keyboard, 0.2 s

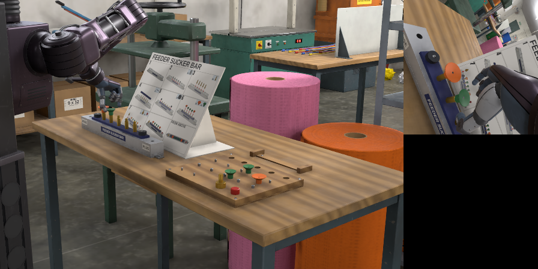R -300 447 1924, 26 96 -10, 49 -4 87, 41, tips 13 3 98, 13 77 99, 5 36 63, -8 34 55, -18 33 50. Base. Camera 550, 0 27 96, 100 0 0

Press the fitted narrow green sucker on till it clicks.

> a11 r3 s16 i1 j4
